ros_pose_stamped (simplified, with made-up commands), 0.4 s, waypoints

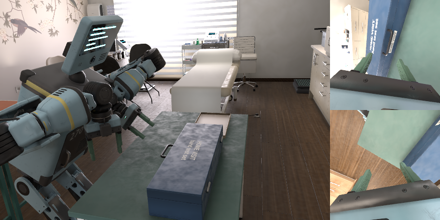R 382 -268 229, 0 0 -100, 71 70 0, 81. L 403 46 181, 78 1 -62, -62 2 -78, 70. Base. Camera 850 -1016 654, -30 90 -32, 95 30 -7
right_pose: {position: {x: 0.3817, y: -0.2677, z: 0.2288}, orientation: {x: -0.385, y: -0.923, z: 0.001, w: 0.000}}
right_gripper: {position: 0.0812}
left_pose: {position: {x: 0.4031, y: 0.0457, z: 0.1811}, orientation: {x: -0.632, y: 0.641, z: -0.303, w: 0.314}}
left_gripper: {position: 0.0698}
base: {forward: 0.0000, left: 0.0000, turn_left: 0.000}

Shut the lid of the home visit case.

finished: true
